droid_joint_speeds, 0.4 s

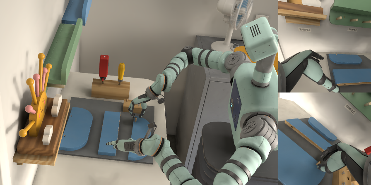R joints 53 58 -59 121 59 -85 105, 471 -151 64, 1 15 -99, 100 -2 0, 16, tips 12 25 104, 20 54 106, 6 54 105. L joints 46 65 -50 119 44 -50 126, 522 138 144, 23 -73 -64, -95 -30 0, 61, tips 13 11 103, 13 -89 104, 5 -36 62. Torso joints 282. Base. Camera 482 1256 1174, 0 -82 -57, -99 -7 11

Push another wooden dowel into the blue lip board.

[-0.40, 0.23, 0.29, 0.06, -0.19, 0.94, -0.18, 0.79, 0.000, 0.000, 0.000, 0.000, 0.000, 0.000, 0.000, 0.000, 0.000, 0.00, 0.00, 0.00, 0.00, 0.00, 0.00, 0.00, 0.24, 0.000, 0.000, 0.000, 0.000, 0.000, 0.000, 0.000, 0.000, 0.000, 0.000, 0.000, 0.000, 0.000]
